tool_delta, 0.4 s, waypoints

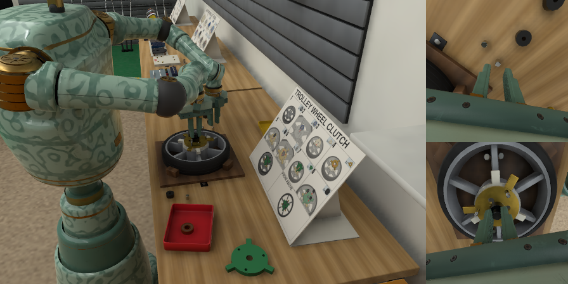R -67 582 1036, 0 100 0, -93 0 -37, 15. L -4 646 1246, 0 100 -1, 75 0 67, 23. Base. Camera 679, -1 51 86, 100 1 0

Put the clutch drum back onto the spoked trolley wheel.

R500500506500500500485 B500500500
